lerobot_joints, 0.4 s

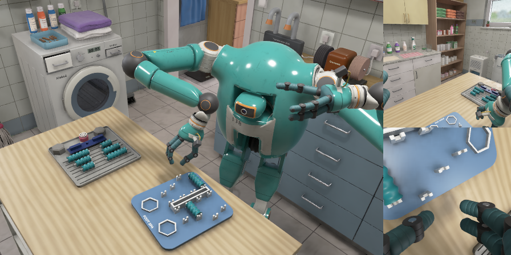R joints 101 54 -85 128 -110 96 -38, 423 -156 99, 36 -28 -89, 61 -65 45, 29, tips 0 -23 146, 12 22 147, -12 22 147. L joints 47 66 14 120 110 -54 79, 443 175 454, 46 -88 -7, -89 -46 -3, 126, tips 0 75 145, 12 -74 147, -12 -74 147. Torso joints 463. Base. Camera 1205 297 855, -73 -38 -56, -47 88 3
{"right_j1.pos": 101.1, "right_j2.pos": 54.0, "right_j3.pos": -85.2, "right_j4.pos": 127.7, "right_j5.pos": -109.9, "right_j6.pos": 96.0, "right_j7.pos": -38.0, "right_grip.pos": 23, "right_thumb_x.pos": 0.0, "right_thumb_y.pos": -23.5, "right_thumb_z.pos": 145.7, "right_index_x.pos": 11.5, "right_index_y.pos": 22.2, "right_index_z.pos": 146.6, "right_middle_x.pos": -11.5, "right_middle_y.pos": 22.2, "right_middle_z.pos": 146.5, "left_j1.pos": 46.9, "left_j2.pos": 65.9, "left_j3.pos": 14.3, "left_j4.pos": 120.2, "left_j5.pos": 110.4, "left_j6.pos": -54.4, "left_j7.pos": 79.5, "left_grip.pos": 100, "left_thumb_x.pos": 0.0, "left_thumb_y.pos": 75.2, "left_thumb_z.pos": 145.4, "left_index_x.pos": 11.5, "left_index_y.pos": -74.1, "left_index_z.pos": 146.5, "left_middle_x.pos": -11.5, "left_middle_y.pos": -74.1, "left_middle_z.pos": 146.5, "t1.pos": 462.6, "forward.pos": 0.0, "left.pos": 0.0, "turn_left.pos": 0.0}

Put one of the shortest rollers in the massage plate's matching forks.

{"right_j1.pos": 97.1, "right_j2.pos": 65.9, "right_j3.pos": -83.9, "right_j4.pos": 122.5, "right_j5.pos": -109.8, "right_j6.pos": 92.6, "right_j7.pos": -37.2, "right_grip.pos": 23, "right_thumb_x.pos": 0.0, "right_thumb_y.pos": -23.6, "right_thumb_z.pos": 145.7, "right_index_x.pos": 11.5, "right_index_y.pos": 22.4, "right_index_z.pos": 146.5, "right_middle_x.pos": -11.5, "right_middle_y.pos": 22.3, "right_middle_z.pos": 146.5, "left_j1.pos": 46.9, "left_j2.pos": 65.9, "left_j3.pos": 14.3, "left_j4.pos": 120.2, "left_j5.pos": 110.4, "left_j6.pos": -54.4, "left_j7.pos": 79.5, "left_grip.pos": 100, "left_thumb_x.pos": 0.0, "left_thumb_y.pos": 75.2, "left_thumb_z.pos": 145.4, "left_index_x.pos": 11.5, "left_index_y.pos": -74.1, "left_index_z.pos": 146.5, "left_middle_x.pos": -11.5, "left_middle_y.pos": -74.1, "left_middle_z.pos": 146.5, "t1.pos": 462.6, "forward.pos": -0.1, "left.pos": -0.2, "turn_left.pos": 0.0}
